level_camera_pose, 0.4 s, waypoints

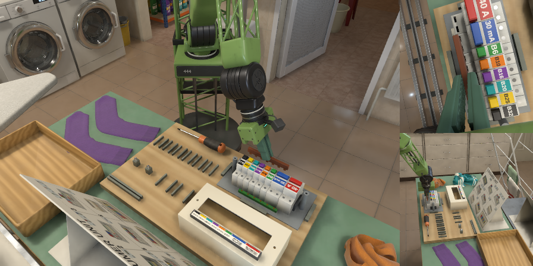R 179 613 582, 33 91 -26, -61 0 -80, 7. Base. Camera 720, -2 66 75, 100 3 0
R545653395533591474439500420007 B500500500

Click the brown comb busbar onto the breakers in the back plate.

R545657396533591474439500420000
